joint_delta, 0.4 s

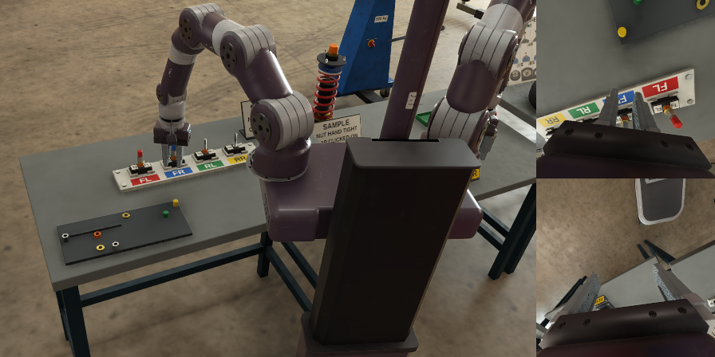R joints 40 16 22 127 0 15 -40, 269 -365 229, 0 0 -100, 0 100 0, 94. L joints 32 51 29 76 0 24 -42, 423 417 87, 0 0 -100, 16 99 -1, 27. Torso joints 889. Base. Camera -859 378 1013, 78 -15 -60, -12 -99 9

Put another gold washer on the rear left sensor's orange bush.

R500500500500499500502500 L630500528521491448379500 B500500500
